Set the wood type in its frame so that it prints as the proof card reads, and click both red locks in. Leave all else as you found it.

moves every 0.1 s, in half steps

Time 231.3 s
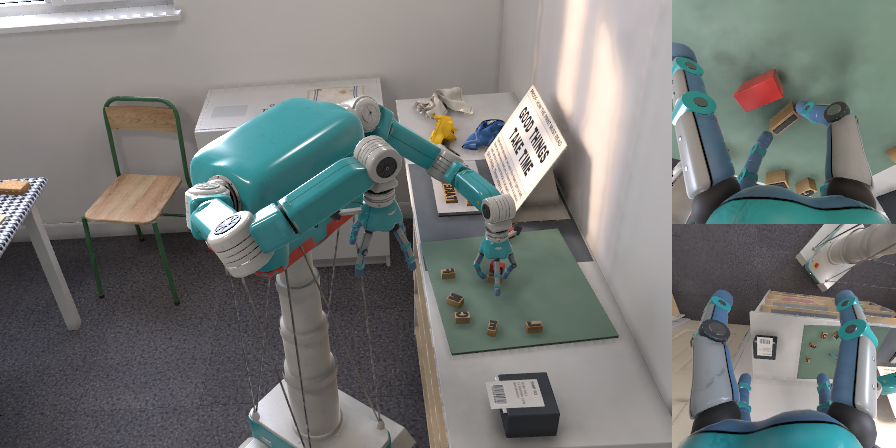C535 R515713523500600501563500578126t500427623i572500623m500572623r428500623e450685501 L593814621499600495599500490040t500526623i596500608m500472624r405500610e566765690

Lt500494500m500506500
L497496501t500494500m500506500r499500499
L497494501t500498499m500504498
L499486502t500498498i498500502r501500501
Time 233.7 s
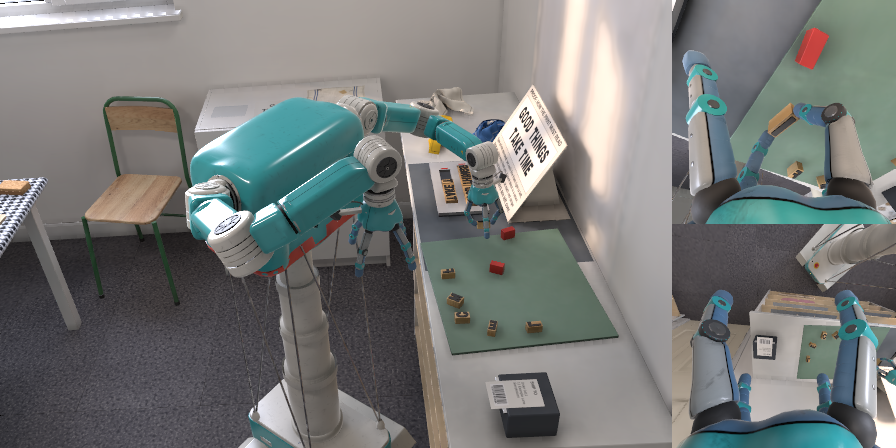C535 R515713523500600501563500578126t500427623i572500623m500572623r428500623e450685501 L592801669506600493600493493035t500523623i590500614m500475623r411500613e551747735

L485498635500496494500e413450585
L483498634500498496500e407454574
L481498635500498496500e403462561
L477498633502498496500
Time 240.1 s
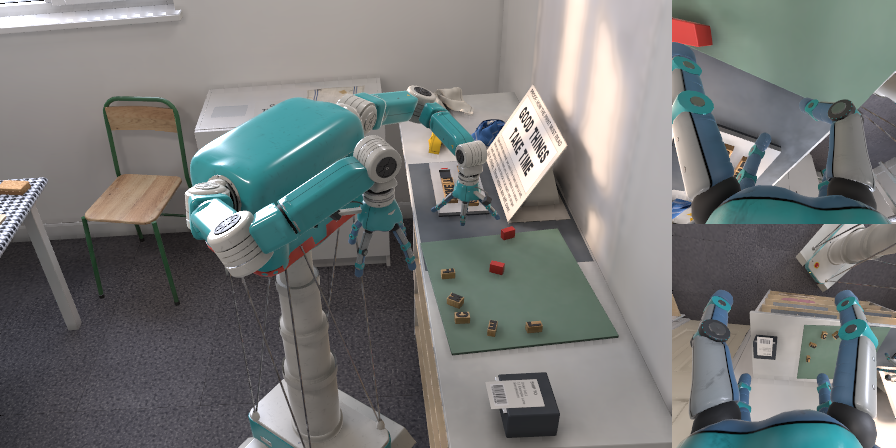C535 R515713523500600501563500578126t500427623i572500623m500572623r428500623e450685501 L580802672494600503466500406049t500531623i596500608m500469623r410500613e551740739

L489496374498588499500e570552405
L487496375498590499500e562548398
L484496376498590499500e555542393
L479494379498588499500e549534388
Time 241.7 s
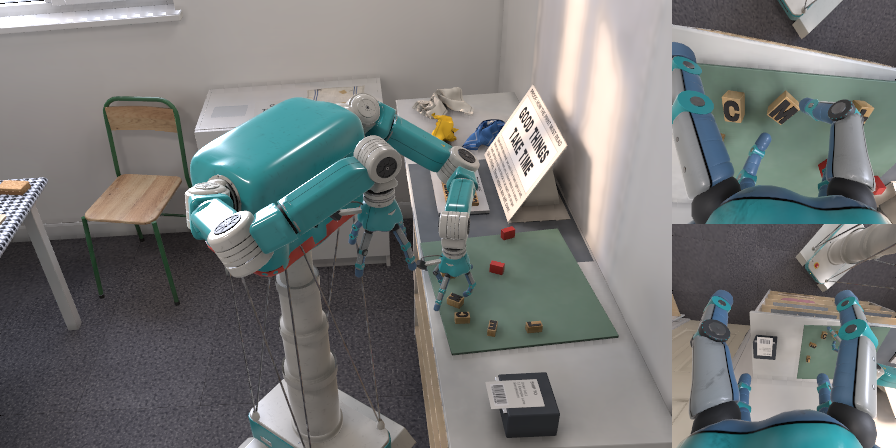C535 R515713523500600501563500578126t500427623i572500623m500572623r428500623e450685501 L563806600503600505418500558049t500531623i596500608m500469623r410500614e573756669

hold
hold
hold
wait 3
L501508503
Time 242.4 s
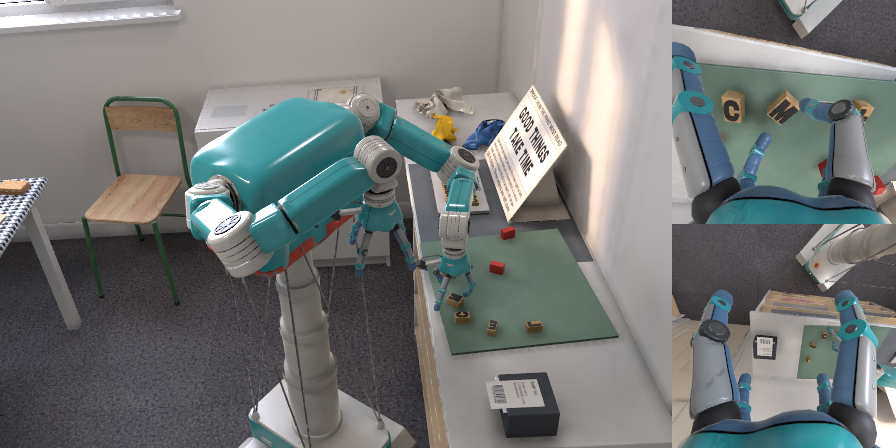C535 R515713523500600501563500578126t500427623i572500623m500572623r428500623e450685501 L563806600503600505418500558049t500531623i596500608m500469623r410500614e573756669

L505520504
L503526503
L501526503t500496500m500505500r494500495
L499520502t500495500m500506500
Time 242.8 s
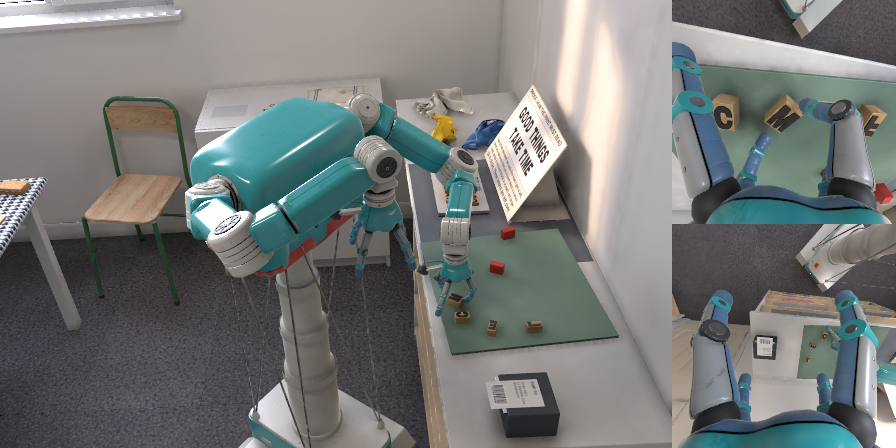C535 R515713523500600501563500578126t500427623i572500623m500572623r428500623e450685501 L564812601503600505418500558048t500530623i596500608m500469623r409500613e572757670

L499510502497502501500t500495500
L500502500t500495500m500506500
L499498502500500500500t500495500m500506500
Lt500495500m500506500r499500499
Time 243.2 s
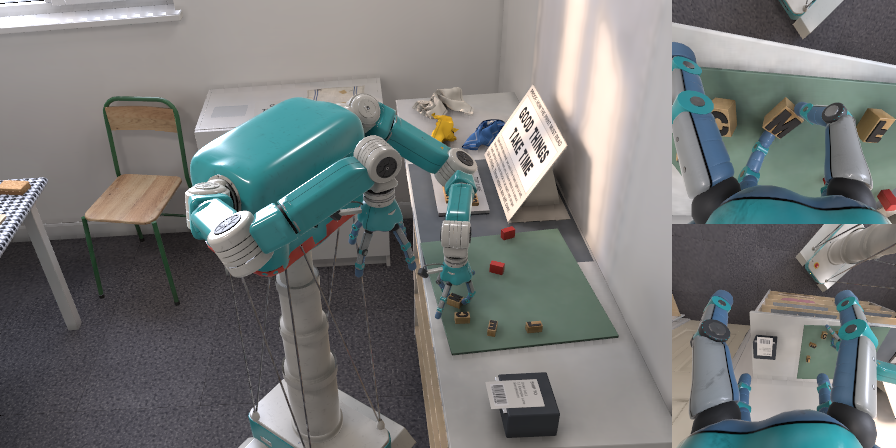C535 R515713523500600501563500578126t500427623i572500623m500572623r428500623e450685501 L564814601503600504419500558035t500524624i596500608m500475624r404500609e571758670

L498494499t500498499i499500501m500504498
L498486499i497500503m500505498r501500501
L499476502i496500504r502500501
L499466502m500504499r502500502
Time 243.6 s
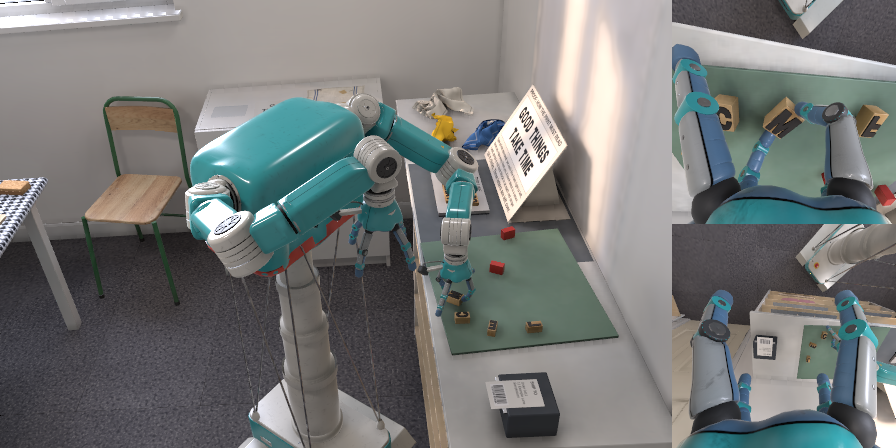C535 R515713523500600501563500578126t500427623i572500623m500572623r428500623e450685501 L564811601503600504419500558035t500525623i594500611m500476624r406500611e572757670

L499460502t500497499i498500501
L499466502r503500502
L498476499r501500501
L498486499i498500502e498502499
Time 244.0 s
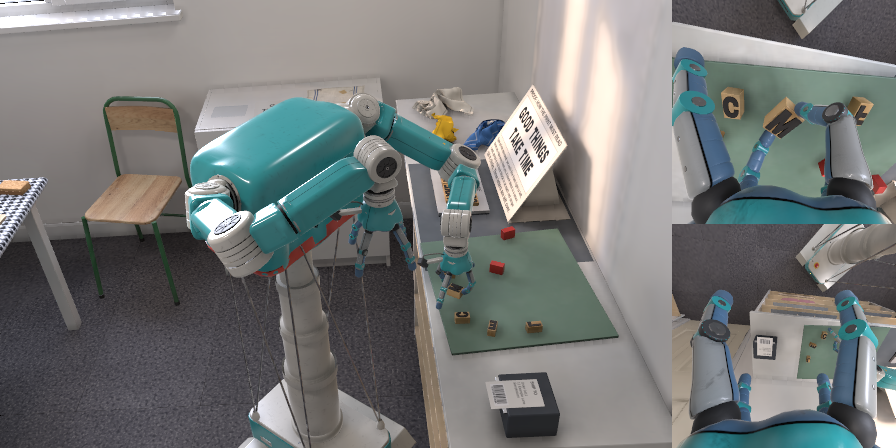C535 R515713523500600501563500578126t500427623i572500623m500572623r428500623e450685501 L564805601503600504419500558035t500525623i592500612m500476624r408500612e574754670

Li498500502r502500501
Lr501500500
hold
Lr501500500
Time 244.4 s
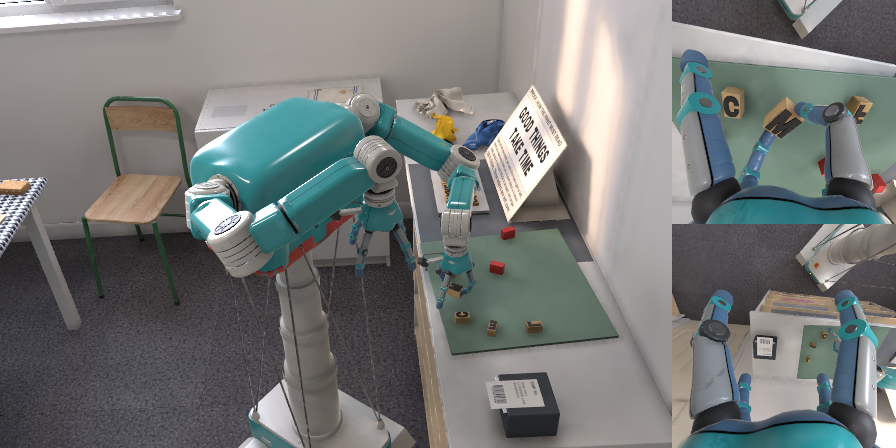C535 R515713523500600501563500578126t500427623i572500623m500572623r428500623e450685501 L564805601503600504419500558035t500525623i590500614m500476624r409500612e573755670

Le487522501
Le472544499
Le464550498
L499496502e462548497
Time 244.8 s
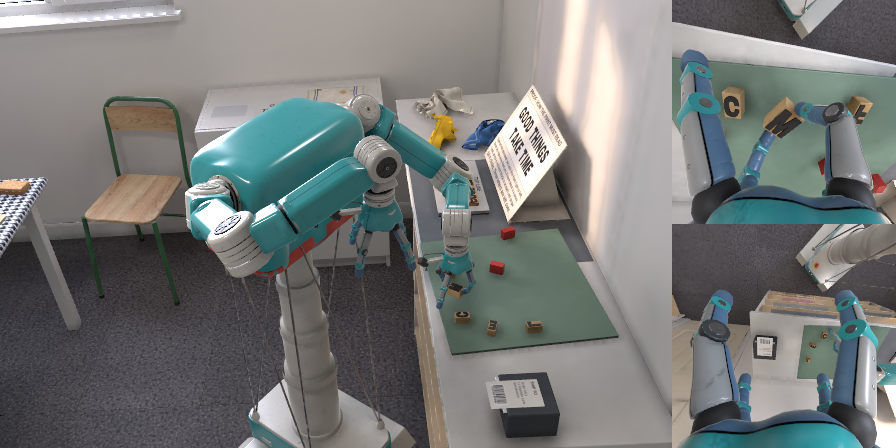C535 R515713523500600501563500578126t500427623i572500623m500572623r428500623e450685501 L564805601502600504419500558035t500525623i590500614m500476624r411500613e568762670

L499496502e466540494
Le482522497
hold
hold
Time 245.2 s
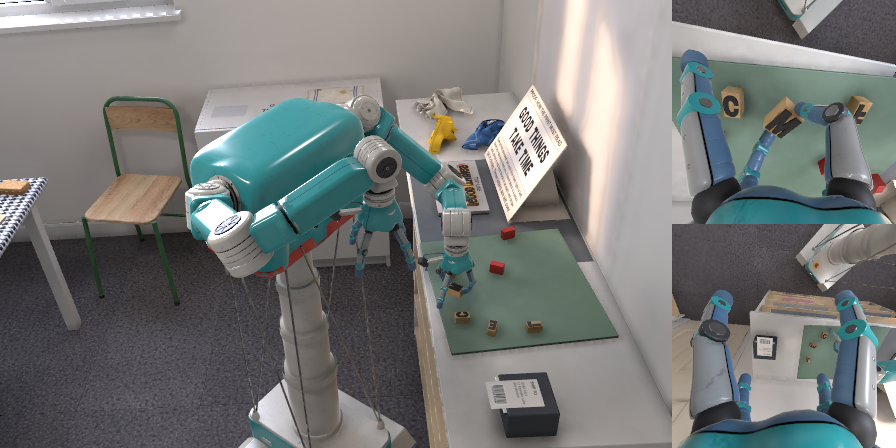C535 R515713523500600501563500578126t500427623i572500623m500572623r428500623e450686501 L564805601503600504419500558035t500525623i590500614m500476624r411500613e564768669

L504484512500490500500e511488511
L512474529500480500500e523476527
L521476554502464501500e532466552
L527484576501446503500e535458577
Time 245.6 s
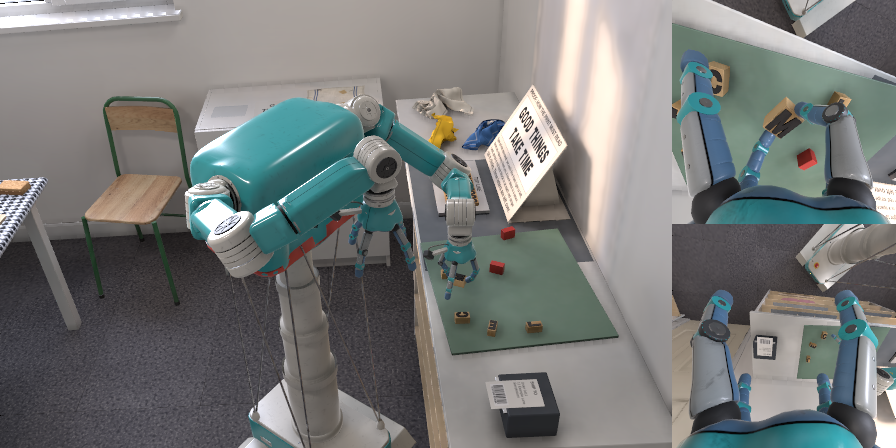C535 R515713523500600501563500578126t500427623i572500623m500572623r428500623e450685501 L567801609501600505408499540035t500525623i590500614m500476624r411500613e568763675

L532490596501432503500e534446601
L535494610500424504500e520446614
L531496617500420504500e495462621
L527498617500418504500
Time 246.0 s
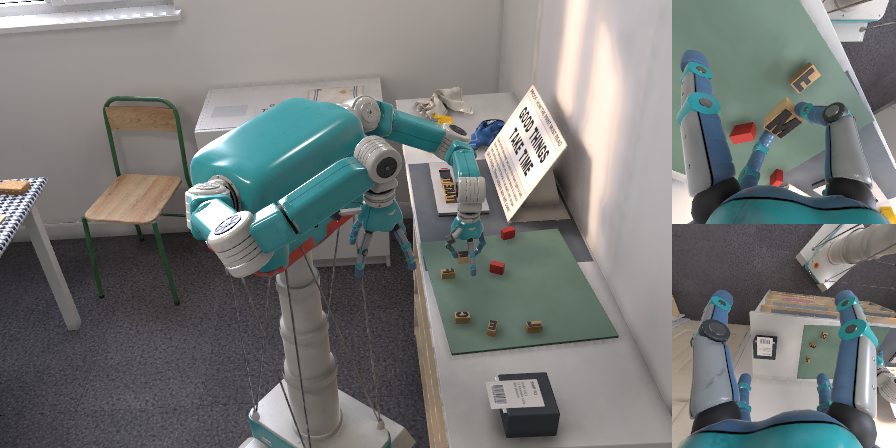C535 R515713523500600501563500578126t500427623i572500623m500572623r428500623e450685501 L574801633496600504402497483035t500525623i590500614m500476624r411500613e572753700

L523498618500418506500
L518496618498418506500
L515496619498418504500e445458611
L513498620498420504500e433462604
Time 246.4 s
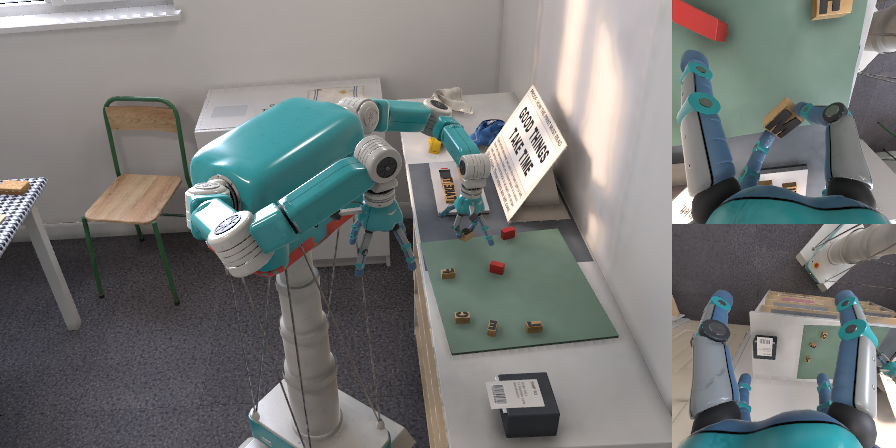C535 R515713523500600501563500578126t500427623i572500623m500572623r428500623e450685501 L578801659491600498431493428035t500525623i590500614m500476624r411500613e562745726

L509498619498420504500e427456597
L505498619499418502500e425448588
L504496621497418501500e414450581
L501496622497418501500e405464571
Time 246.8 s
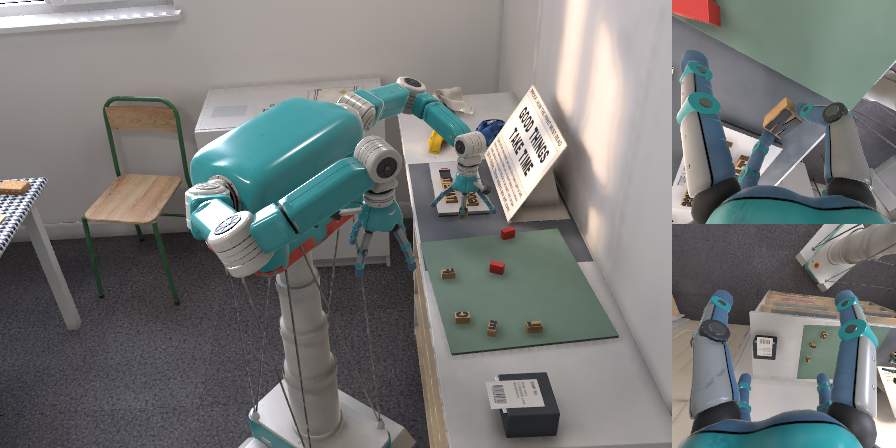C535 R515713523500600501563500578126t500427623i572500623m500572623r428500623e450685501 L580801684493599490486489402035t500525623i590500614m500476624r411500613e544735746

L497498622497418501500
L494498623497418501500
L495498621496420498500
L493498621496420498500
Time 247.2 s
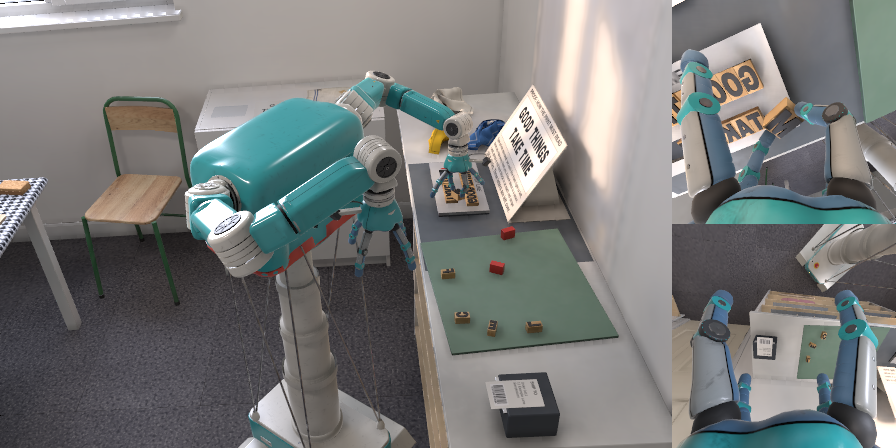C535 R515713523500600501563500578126t500427623i572500623m500572623r428500623e450685501 L580801711501599484547486413035t500525623i590500614m500476624r411500613e522732756

L491498622498420499500
L491498620499420497500e412532503
L490502617499420497500e421546493
L489508615499420497500e435554484
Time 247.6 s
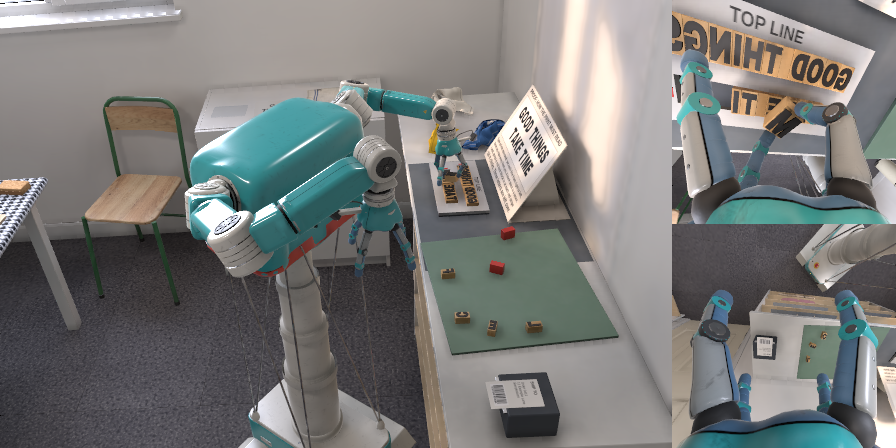C535 R515713523500600501563500578126t500427623i572500623m500572623r428500623e450685501 L578801737511598486588483456035t500525623i590500614m500476624r411500613e502738758

L490516606499426497500e451546482
L492520588499438497500e471530486
L494516562501458498500
L497510538501474498500
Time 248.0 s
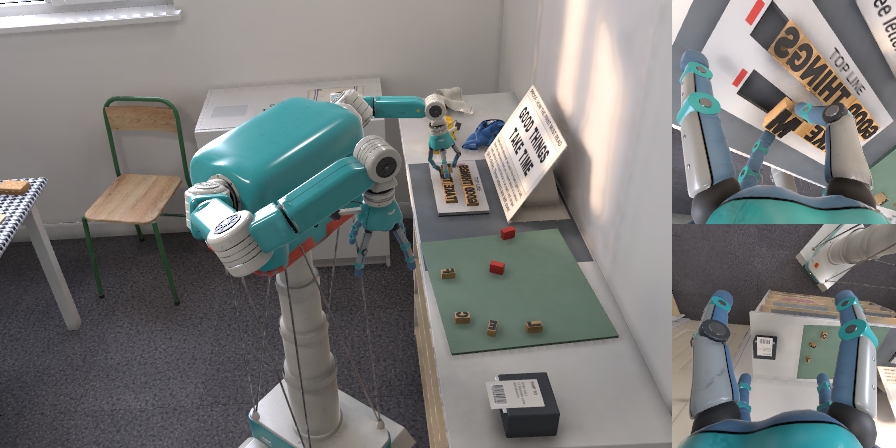C535 R515713523500600501563500578126t500427623i572500623m500572623r428500623e450685501 L577806754518598491598482495035t500525623i590500614m500476624r411500613e495745755

L499504517501488498500
hold
hold
hold
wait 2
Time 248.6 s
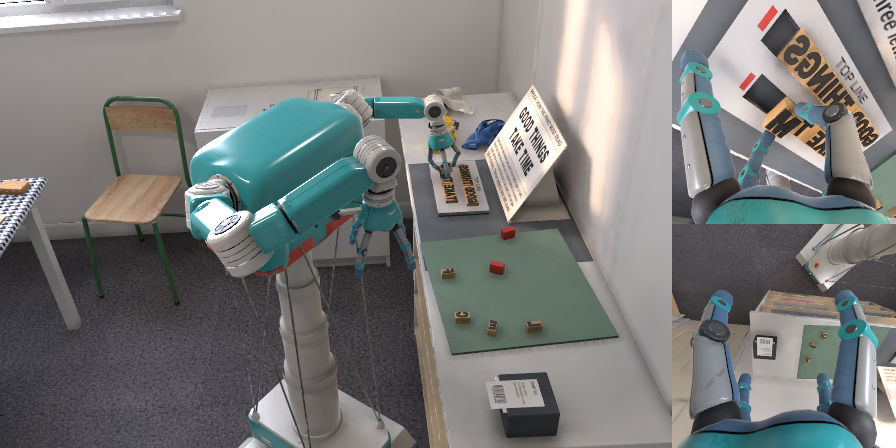C535 R515713523500600501563500578126t500427623i572500623m500572623r428500623e450685501 L577806755519598492598481499035t500525623i590500614m500476624r411500613e495746754

L499510497
L499520493
L498520495
L498516499
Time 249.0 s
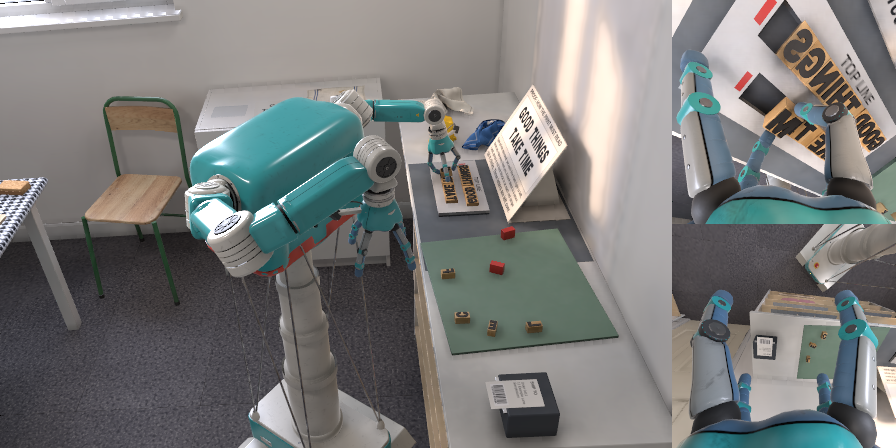C535 R515713523500600501563500578126t500427623i572500623m500572623r428500623e450685501 L577810754519598492598481498035t500525623i590500614m500476624r411500613e495747754

L496510500
L496504500
L494500500501500503500
L494498500501500507500
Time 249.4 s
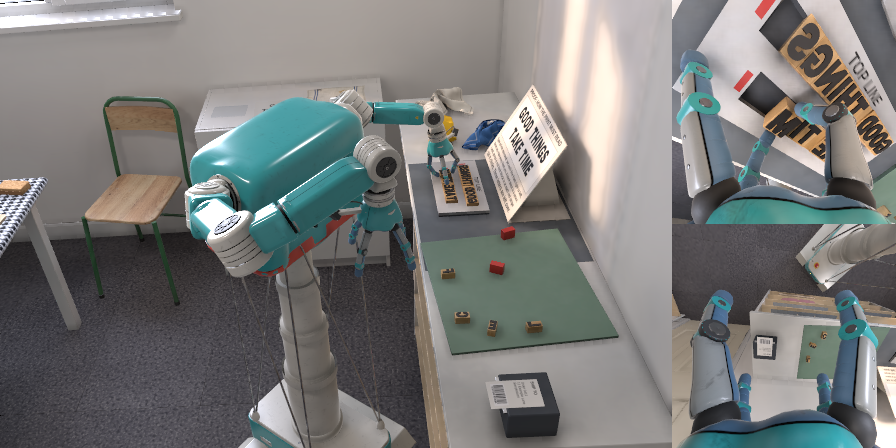C535 R515713523500600501563500578126t500427623i572500623m500572623r428500623e450685501 L576812754518598492598482498035t500525623i590500614m500477624r411500613e494748753

L498502499499500517500
L504506500500500526500r499500500
L506506500501500524500t500496499m500502499
L505504498500500515500
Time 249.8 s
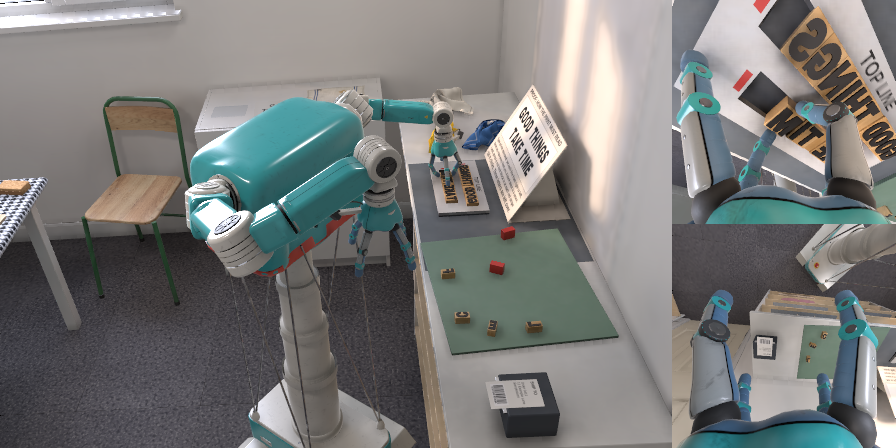C535 R515713523500600501563500578126t500427623i572500623m500572623r428500623e450685501 L577813754503600493600497498035t500526624i590500614m500478623r410500613e503746754

L504500491499500508500r501500501
L501498487
L499500491
L500502496
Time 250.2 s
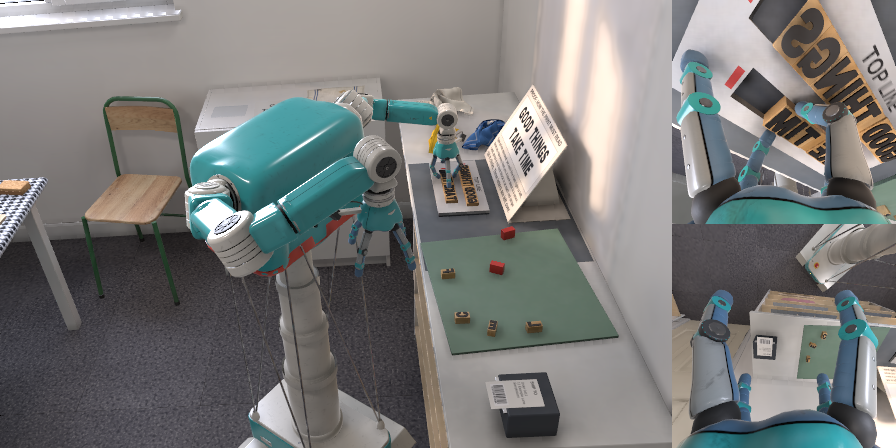C535 R515713523500600501563500578126t500427623i572500623m500572623r428500623e450685501 L577814752500600492600500498035t500525624i590500614m500477623r410500614e506747754

hold
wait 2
Lt500498499m500501499
L497496501t500501500m500501500
L497494501t500502500m500499500
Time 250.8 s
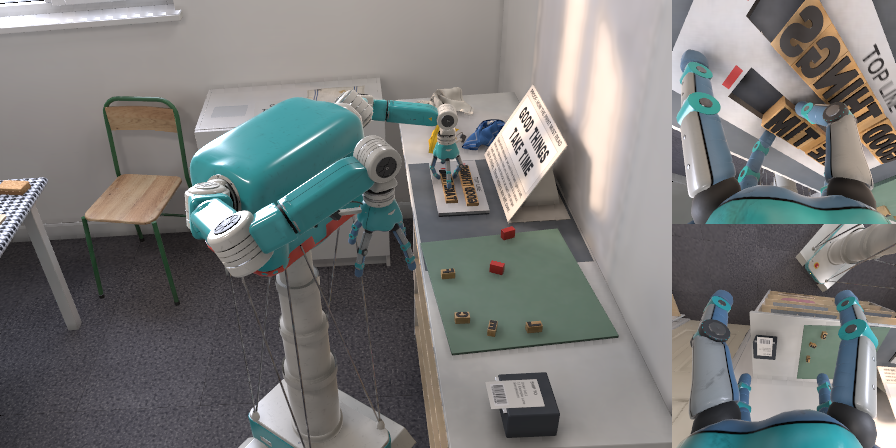C535 R515713523500600501563500578126t500427623i572500623m500572623r428500623e450685501 L577814752500600492600500498036t500526623i590500614m500477623r410500614e505747754

L500490500t500503500m500497500
L500478500t500503500m500495500
L501466498t500505500i502500499m500492500r498500499
L501456487501498498500t500503500i504500497m500494500r496500497
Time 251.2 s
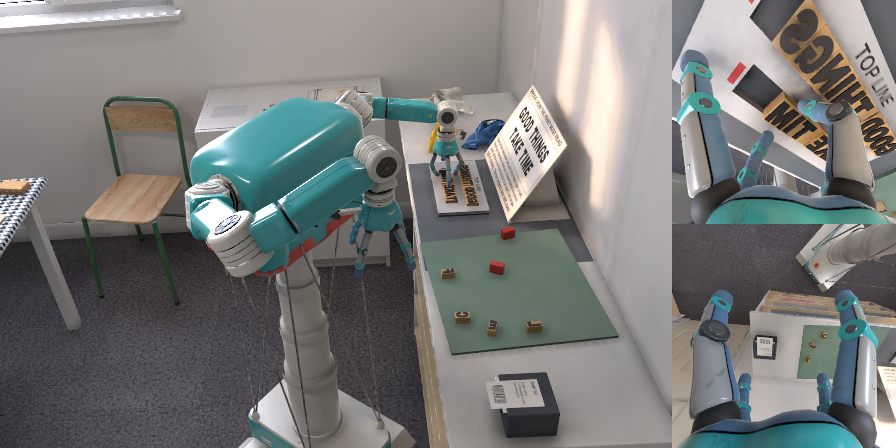C535 R515713523500600501563500578126t500427623i572500623m500572623r428500623e450685501 L577810752500600492600500498044t500530624i590500613m500473623r410500614e505745755

L504450469503494499500i505500496r495500496
L510458439502488501500
L513472410502482501500r497500497e520514493
L515486385502476501500i502500498r497500497
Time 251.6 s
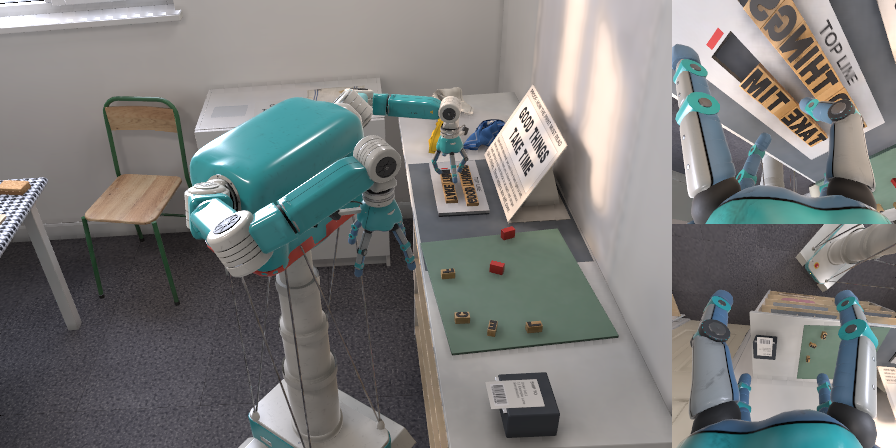C535 R515713523500600501563500578126t500427623i572500623m500572623r428500623e450685501 L579802739501600494600500507049t500532624i595500610m500469623r407500611e507744755

L513494369500474500500r497500497
L513496365500474500500
L511498364502472501500i502500498
L509498363502472501500
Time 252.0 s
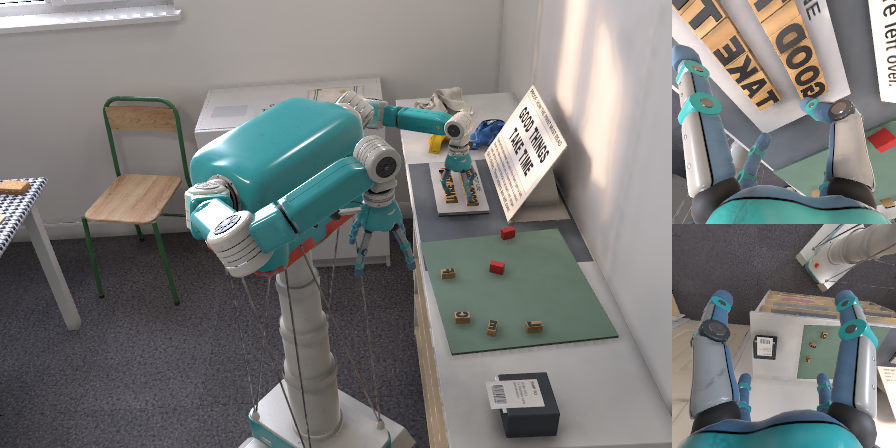C535 R515713523500600501563500578126t500427623i572500623m500572623r428500623e450685501 L581802710501600496596500527049t500532624i595500610m500469623r407500611e518752750

L507496364502472501500
L505496363502472501500e589528448
L503496363500472500500e599508444
L503496363499472502500e603500435
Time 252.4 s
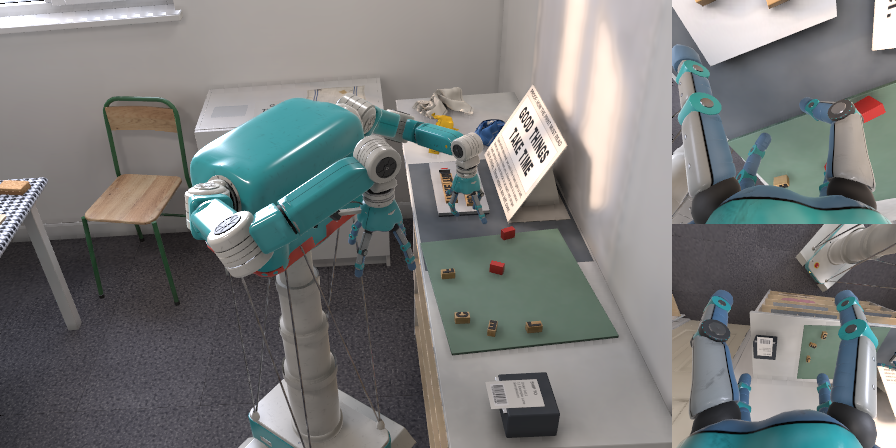C535 R515713523500600501563500578126t500427623i572500623m500572623r428500623e450685501 L583802680501600498589499546049t500532624i595500610m500469623r407500611e538757738

L500496364501472503500e601502419
L498498363501472503500e597500408
L498496363499472502500e588500398
L498496365499474502500e575504386
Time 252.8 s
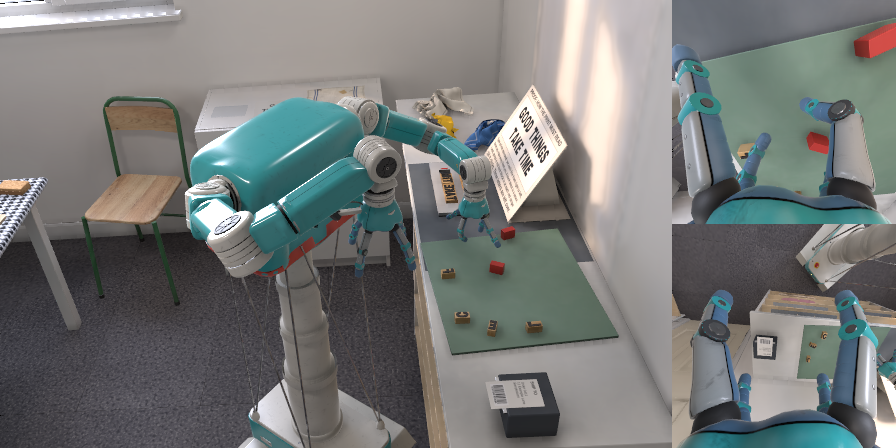C535 R515713523500600501563500578126t500427623i572500623m500572623r428500623e450685501 L583802650500600500577500564049t500532624i595500610m500469623r407500611e559758718

L496496364501474503500e563502379
L497496362501472503500e553496373
L498496365499472502500e533502369
L498496365499474502500
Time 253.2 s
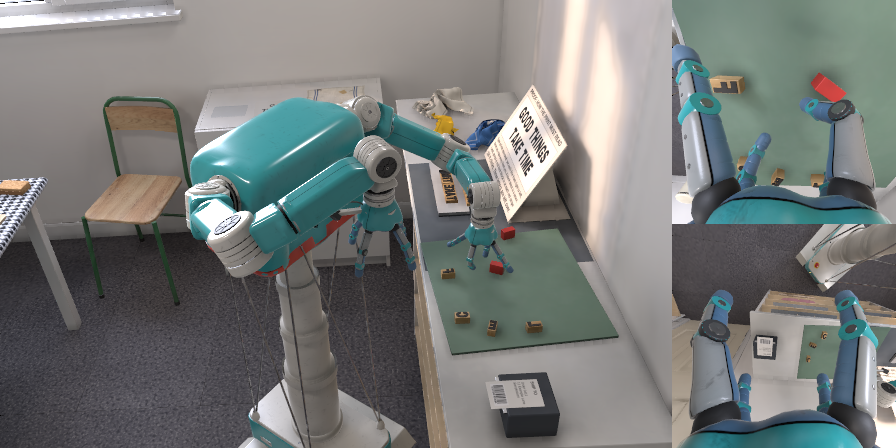C535 R515713523500600501563500578126t500427623i572500623m500572623r428500623e450685501 L583802620498600502562500578049t500532624i595500610m500469623r407500611e571758690

L498494365501474503500
L498494365501474503500
L499498367500474500500
L500506381500476500500
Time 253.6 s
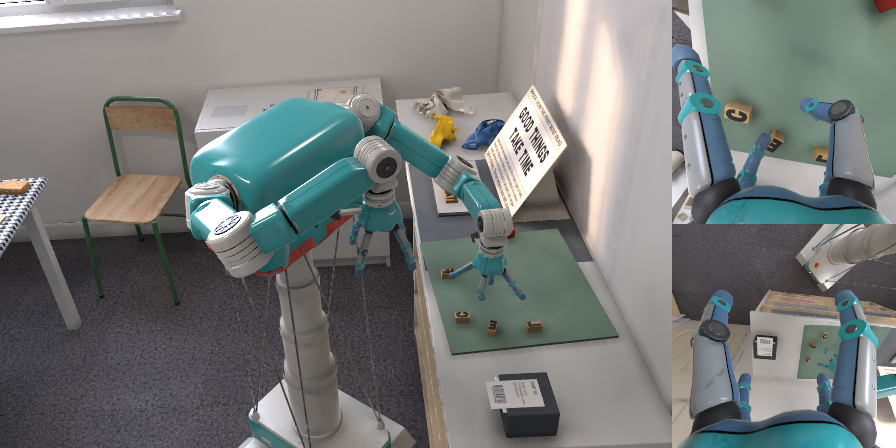C535 R515713523500600501563500578126t500427623i572500623m500572623r428500623e450685501 L583802590496600502545500589049t500532624i595500610m500469623r407500611e569757659

L500514400499480502500
L501518431500486500500
L500518459498490499500
L501510483
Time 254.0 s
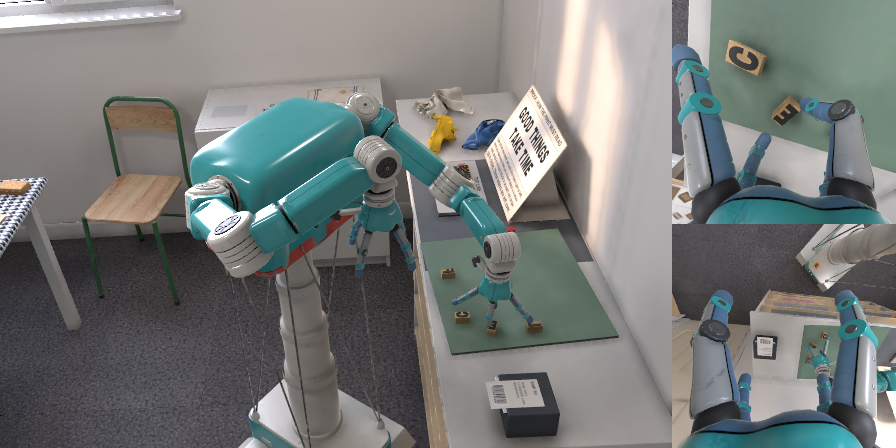C535 R515713523500600501563500578126t500427623i572500623m500572623r428500623e450685501 L583806573495600502534500594049t500532624i595500610m500469623r407500611e564753641

hold
L499498502
hold
hold
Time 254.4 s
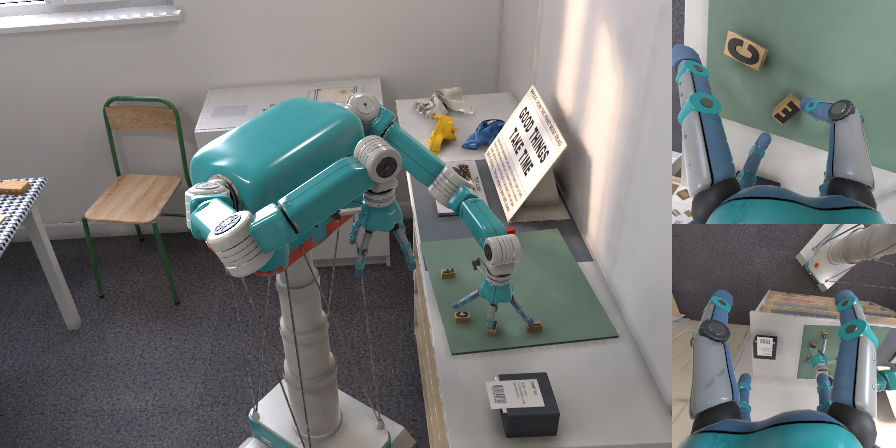C535 R515713523500600501563500578126t500427623i572500623m500572623r428500623e450685501 L583807572495600502533500594049t500532624i595500610m500469623r407500611e564753641

L502508501
L504520500
L503526499
L500526500t500495500i502500498m500504500r497500497
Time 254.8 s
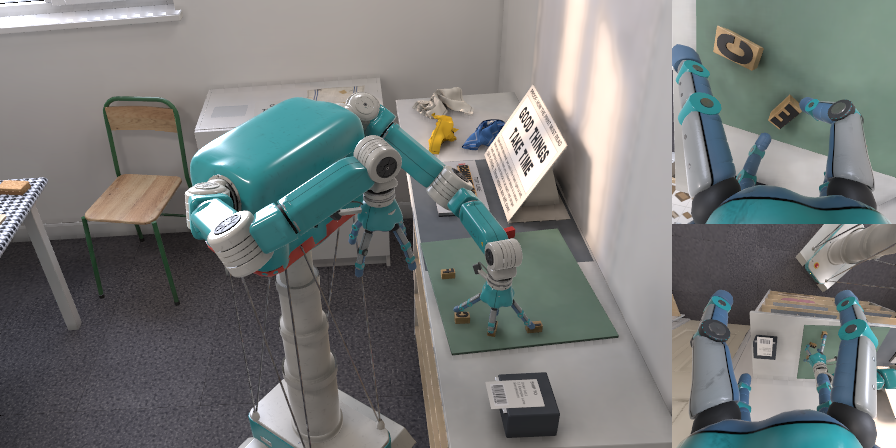C535 R515713523500600501563500578126t500427623i572500623m500572623r428500623e450685501 L584811572495600501533500594049t500532624i595500610m500469623r407500611e563753640

L497520501t500494500m500505500
L499512502t500494500m500505500
Lt500494500m500505500
Lt500494500i502500498m500505500
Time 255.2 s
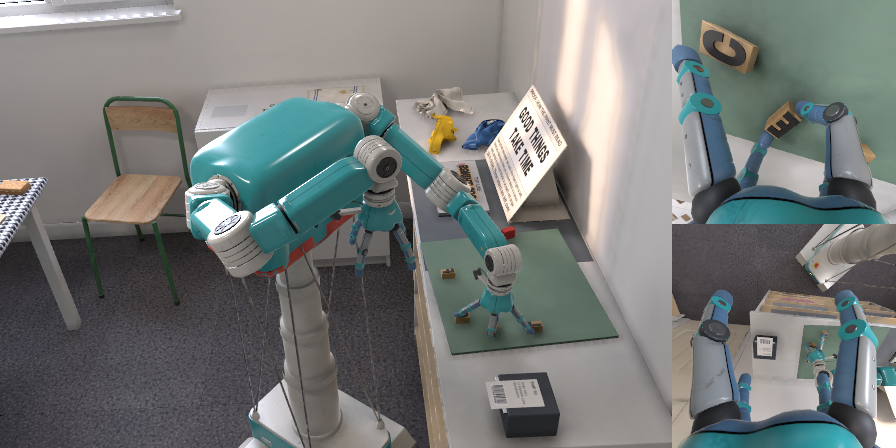C535 R515713523500600501563500578126t500427623i572500623m500572623r428500623e450685501 L584814572495600501533500594038t500525624i594500610m500474623r407500612e562754639

Lt500494500m500505500
L497494501t500497499m500504499r497500497
L497486501i501500499r498500498
L499476502t500498498i499500500m500504498r499500499
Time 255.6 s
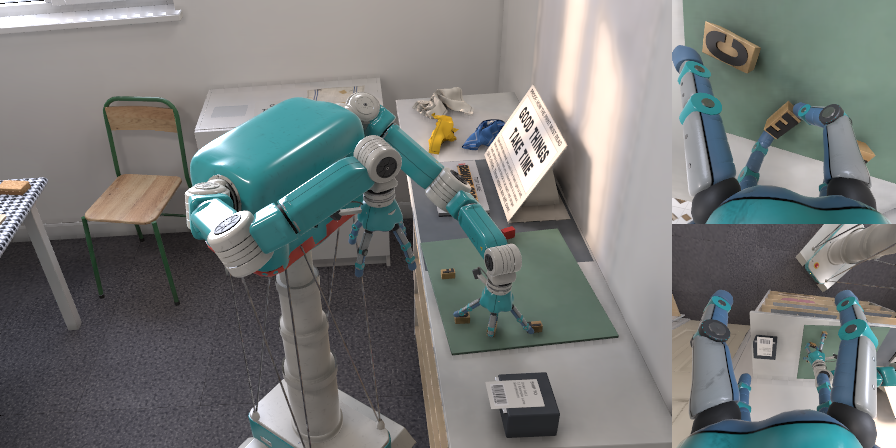C535 R515713523500600501563500578126t500427623i572500623m500572623r428500623e450685501 L584813572495600501533500594035t500523624i594500611m500475624r408500612e562754640

L500466500r499500499
L498460499
L497466501
L499478502
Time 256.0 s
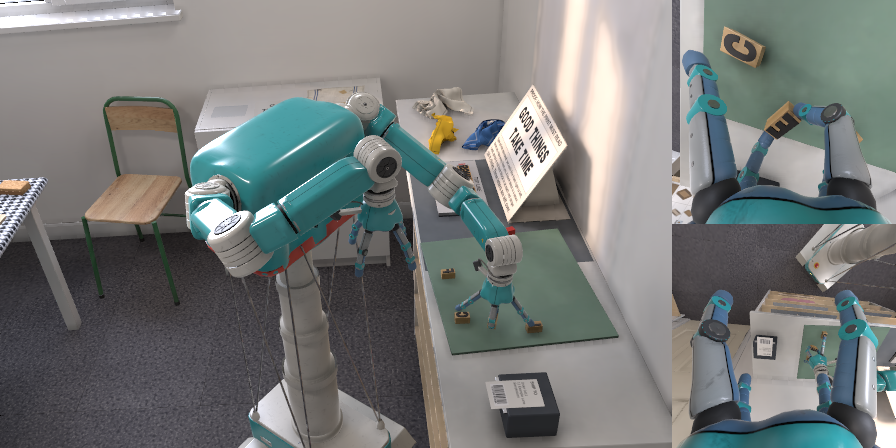C535 R515713523500600501563500578126t500427623i572500623m500572623r428500623e450685501 L584806572495600501534500594035t500523623i590500614m500475623r409500613e564752640

L499488502
hold
hold
hold
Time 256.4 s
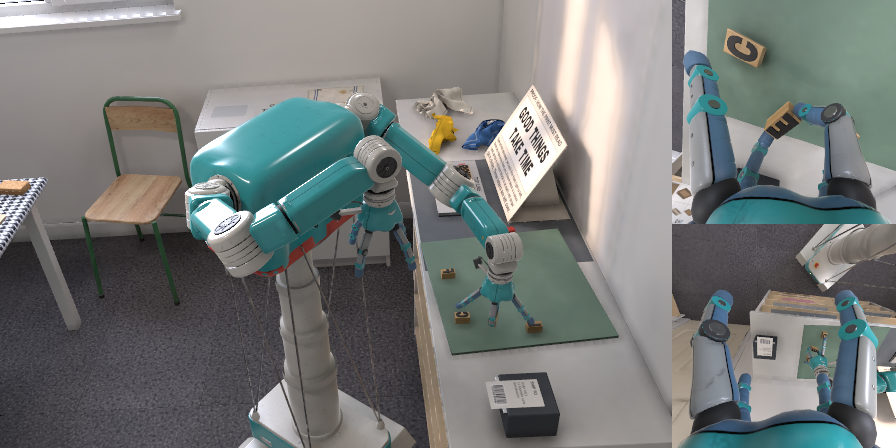C535 R515713523500600501563500578126t500427623i572500623m500572623r428500623e450685501 L584805572495600501533500594035t500523623i589500614m500475623r409500613e564752641

L498486514503502499500
L499474534503506499500
L498476562501512498500
L495482589501516498500
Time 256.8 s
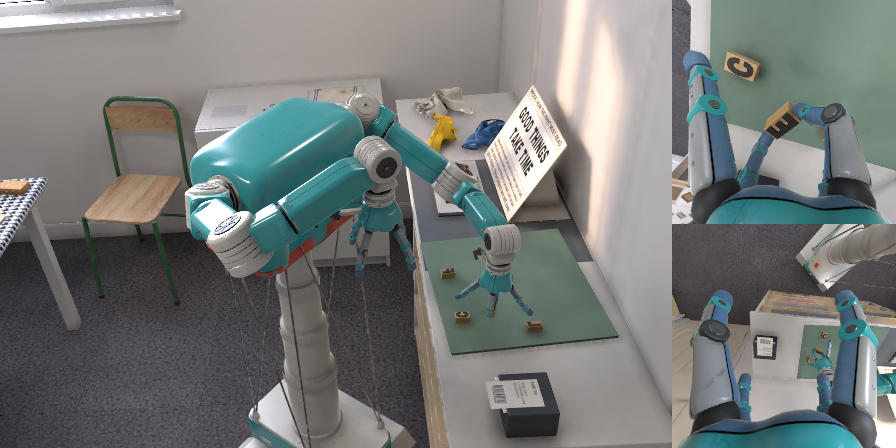C535 R515713523500600501563500578126t500427623i572500623m500572623r428500623e450685501 L584802579496600503538499592035t500523623i589500614m500475623r409500613e568753648

L494490614502520496500e521532611
L495494628502524496500e514528623
L495496632503524497500e512512628
L495496632502526496500e516482632
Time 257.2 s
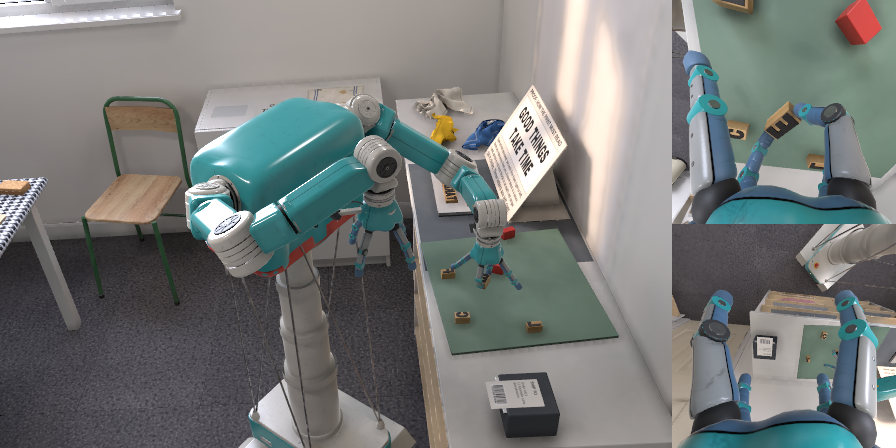C535 R515713523500600501563500578126t500427623i572500623m500572623r428500623e450685501 L583801606500600504553496585035t500523623i589500614m500475623r409500613e572758675

L493496631502526496500e511468635
L493496631503524497500
L495496632502524496500
L495496632502526496500
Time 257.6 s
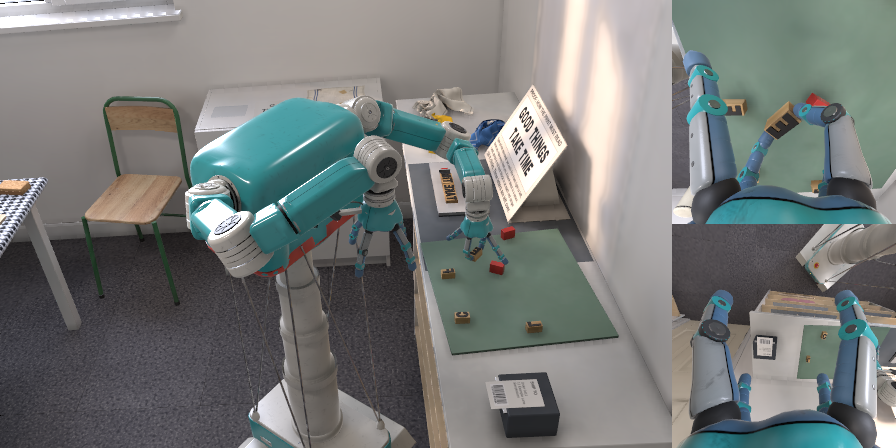C535 R515713523500600501563500578126t500427623i572500623m500572623r428500623e450685501 L582801635504600505568494573035t500523623i589500614m500475623r409500613e571751705

L495496632502526496500
L495496632502524496500
L495496632502524496500
L493496631502524496500
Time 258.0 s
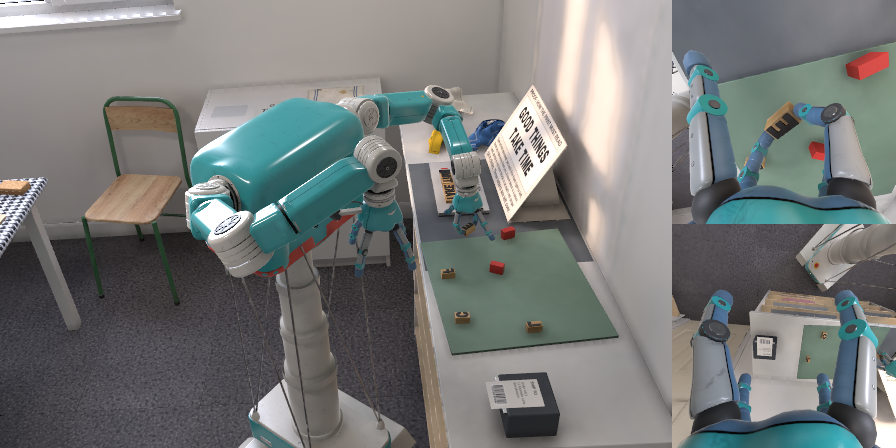C535 R515713523500600501563500578126t500427623i572500623m500572623r428500623e450685501 L581801665508600505581491559035t500523623i589500614m500475623r409500613e562733731

L493496625500524496500
L494496619500522496500
L494496612499522497500
L494498608499522497500e503336441
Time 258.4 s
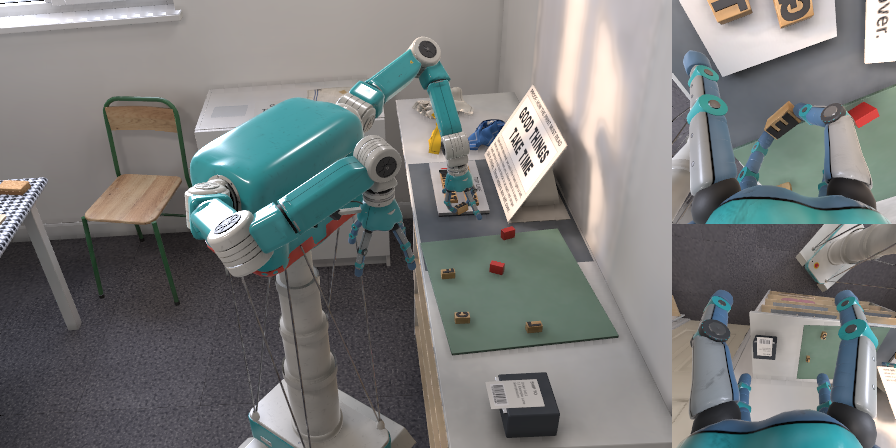C535 R515713523500600501563500578126t500427623i572500623m500572623r428500623e450685501 L580801691512599502589488544035t500523623i589500614m500475623r409500613e555697737

L494496612499522497500e502384438
L497494622500522496500e494420456
L492496633500524496500
L492496633497524497500
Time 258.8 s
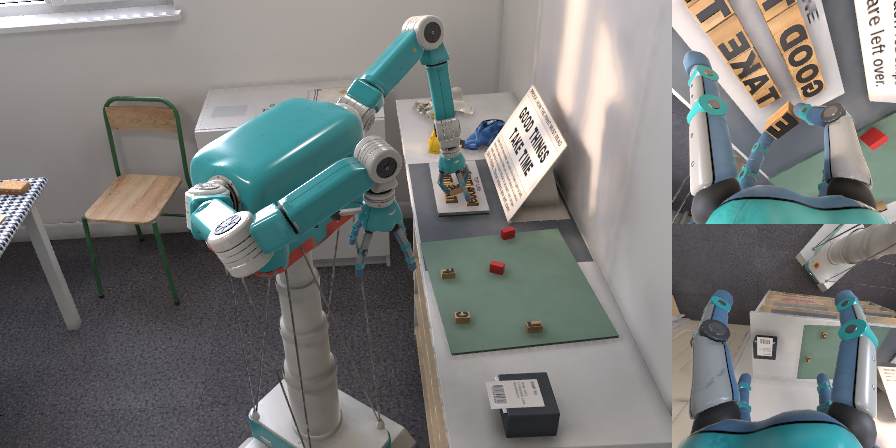C535 R515713523500600501563500578126t500427623i572500623m500572623r428500623e450685501 L579800717515599500595485528035t500523623i589500614m500475623r409500613e554678727

L493498631497524497500
L493504631499524497500
L493512627499524497500
L494520614497522497500
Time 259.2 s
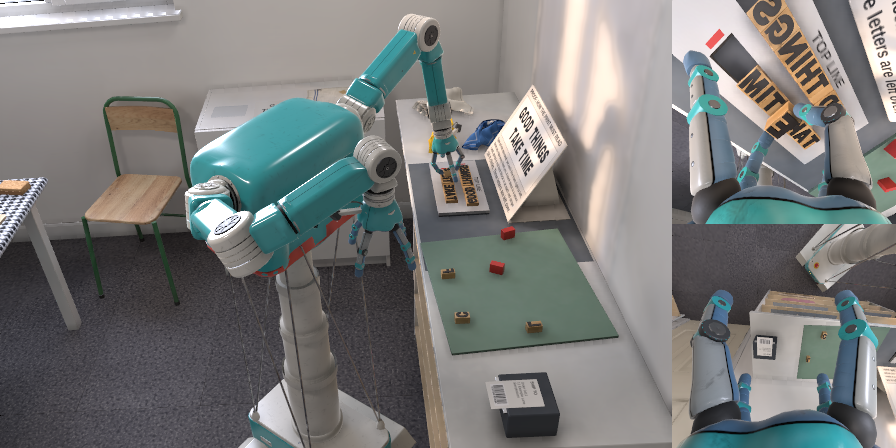C535 R515713523500600501563500578126t500427623i572500623m500572623r428500623e450685501 L578802746517598495598483510035t500523623i589500614m500475623r409500613e552681732

L494520593497518497500
L495516563499510497500
L498510536501506498500
hold
